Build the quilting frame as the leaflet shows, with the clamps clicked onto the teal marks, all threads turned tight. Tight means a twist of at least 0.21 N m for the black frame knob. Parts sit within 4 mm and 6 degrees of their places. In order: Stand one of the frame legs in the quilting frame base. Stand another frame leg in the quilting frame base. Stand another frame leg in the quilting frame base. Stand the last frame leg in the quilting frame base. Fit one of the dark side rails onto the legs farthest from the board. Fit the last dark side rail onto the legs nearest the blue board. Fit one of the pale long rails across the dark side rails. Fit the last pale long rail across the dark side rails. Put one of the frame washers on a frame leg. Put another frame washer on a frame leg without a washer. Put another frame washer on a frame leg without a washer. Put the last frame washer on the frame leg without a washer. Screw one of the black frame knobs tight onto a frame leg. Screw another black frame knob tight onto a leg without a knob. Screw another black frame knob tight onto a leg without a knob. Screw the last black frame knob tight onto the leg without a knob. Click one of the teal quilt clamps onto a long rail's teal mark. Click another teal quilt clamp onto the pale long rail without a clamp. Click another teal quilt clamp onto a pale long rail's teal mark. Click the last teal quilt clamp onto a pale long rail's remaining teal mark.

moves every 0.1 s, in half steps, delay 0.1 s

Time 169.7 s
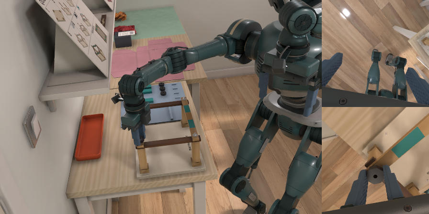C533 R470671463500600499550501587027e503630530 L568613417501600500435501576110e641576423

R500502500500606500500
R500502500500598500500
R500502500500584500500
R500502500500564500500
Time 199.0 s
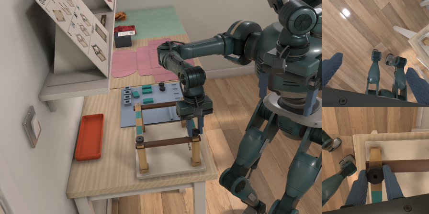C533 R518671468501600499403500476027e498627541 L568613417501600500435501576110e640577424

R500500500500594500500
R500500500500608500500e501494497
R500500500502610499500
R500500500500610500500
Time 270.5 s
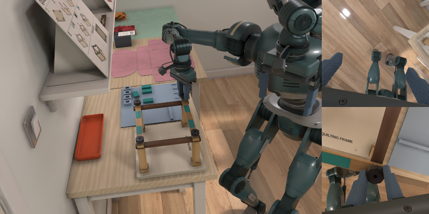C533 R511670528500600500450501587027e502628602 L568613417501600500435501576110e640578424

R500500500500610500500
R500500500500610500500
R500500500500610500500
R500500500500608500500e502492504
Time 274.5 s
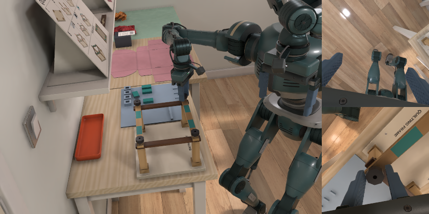C533 R512671528501600499476499403035e502630602 L568613417501600500435501576110e640578424

R500500500501390502500
R500500500500390500500e502500504
R501500502500392500500
R500500500500396500500
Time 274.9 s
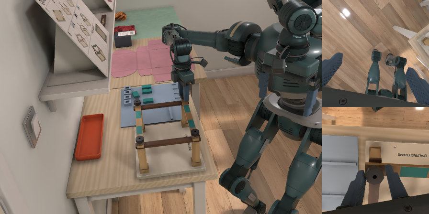C533 R512671528501600499557499418035e502630602 L568613417501600500435501576110e640578424

R500500500500410500500
R500500500500432500500
R500500500500464500500
hold
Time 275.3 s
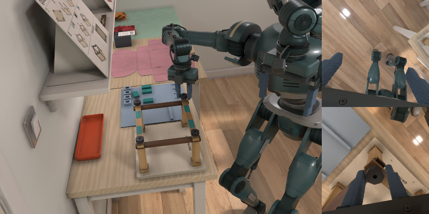C533 R512671528501600500593499464035e502631601 L568613417501600500435501576110e640578424

hold
R500500500500500500465
hold
hold
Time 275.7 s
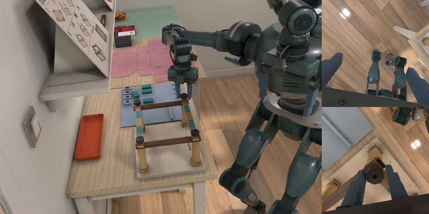C533 R512671528501600500594499466031e502631601 L568613417501600500435501576110e640578424

hold
R500500500500504500500
R500500500500526500500
R500500500500552500500e502492504 Le498500501
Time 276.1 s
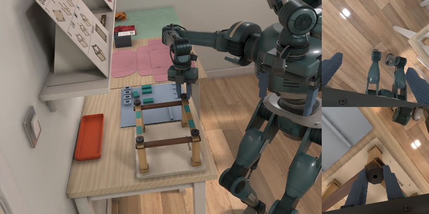C533 R512671528501600500594499465027e502631601 L568613417501600500435501576110e640578424

R500500500500580500500
R500500500500600500500
R500500500500606500500
R500500500500608500500
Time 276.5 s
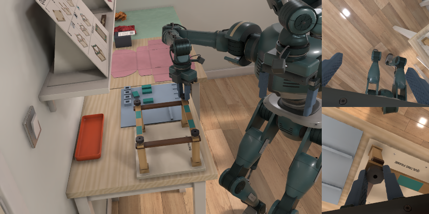C533 R511671528501600499560499420027e502630602 L568613417501600500435501576110e640578424

R500500500500610500500
R500500500500610500500e502494499
R500500500500610500500
R500500500500610500500
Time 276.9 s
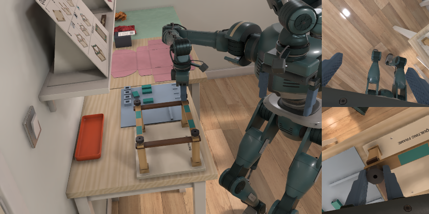C533 R511671528500600499481499402027e502630602 L568613417501600500435501576110e640578424

R500500500500610500500
R500500500500608500500
R500500500499608498500e503494501
R500500500499610498500
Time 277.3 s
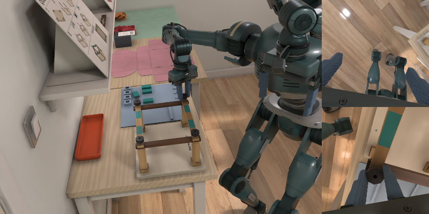C533 R511671528500600499414499448027e502630602 L568613417501600500435501576110e640578424

R501500497500610500500
R501500497500610500500
R500500500499610498500
R500500500499610498500e503494505
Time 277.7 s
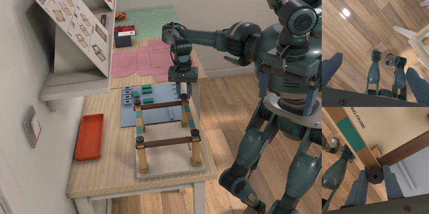C533 R511671528500600500408500539027e502629602 L568613417501600500435501576110e640578424

R500500500499610498500
R502500499500610500500
R502500499500610500500
R500500500497608499500
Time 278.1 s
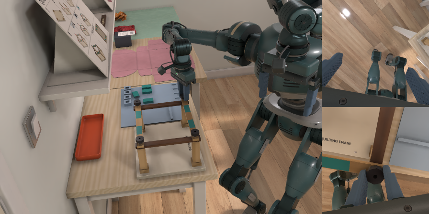C533 R512671528500600500468500595027e502629602 L568613417501600500435501576110e640578424

R500500500497608499500
R499500498500610500500e501492502
R501500497500610500500
R499500498500606500500
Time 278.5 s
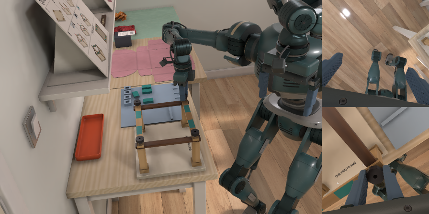C533 R511671528500600500548500588027e502628602 L568613417501600500435501576110e640578424

R500500500498588501500
R500500500498566501500
R500500500498538501500
hold
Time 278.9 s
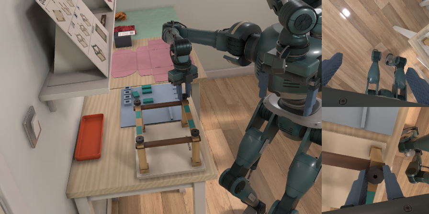C533 R512671528500600500589500545027e502628602 L568613417501600500435501576110e640578424

hold
R499500498500500500510
R499500498500500500508
hold
